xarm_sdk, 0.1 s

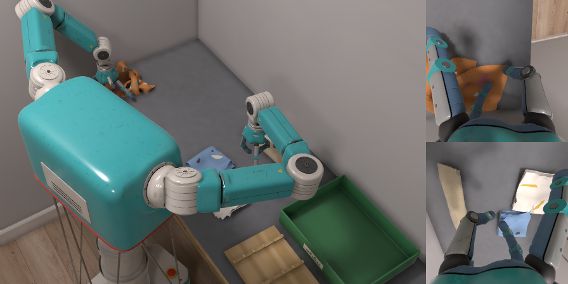R 443 -200 145, 0 1 -100, -66 76 1, 12, tips 0 -13 123, 96 0 108, 0 13 123, -95 0 109. L 380 461 19, 1 0 -100, -94 -33 -1, 30, tips 0 22 123, 96 0 109, 0 -22 123, -97 0 108. Base. Camera -490 -830 1484, 49 43 -76, 67 -74 2
right.set_servo_cartesian([443.2, -199.8, 144.8, 179.4, 0.3, -139.0])
right.set_gripper_position(82)
right.move_thumb(0.0, -13.0, 123.3)
right.move_index(95.9, 0.0, 108.5)
right.move_middle(0.0, 12.6, 123.1)
right.move_ring(-95.5, 0.0, 109.3)
left.set_servo_cartesian([380.0, 461.3, 18.6, -179.5, -0.3, -70.8])
left.set_gripper_position(204)
left.move_thumb(0.0, 21.8, 123.0)
left.move_index(95.9, 0.0, 108.8)
left.move_middle(0.0, -21.9, 123.1)
left.move_ring(-96.5, 0.0, 108.1)
base.move(0.0, 0.0, 0.0)

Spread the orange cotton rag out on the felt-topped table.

right.set_servo_cartesian([443.2, -199.8, 144.8, 179.3, 0.3, -139.0])
right.set_gripper_position(86)
right.move_thumb(0.0, -13.4, 123.3)
right.move_index(95.2, 0.0, 109.0)
right.move_middle(0.0, 12.1, 122.3)
right.move_ring(-96.7, 0.0, 108.5)
left.set_servo_cartesian([380.2, 460.5, 10.3, -179.5, -0.3, -70.8])
left.move_thumb(0.0, 21.3, 123.1)
left.move_index(96.6, 0.0, 108.5)
left.move_middle(0.0, -21.9, 122.7)
left.move_ring(-97.2, 0.0, 108.4)
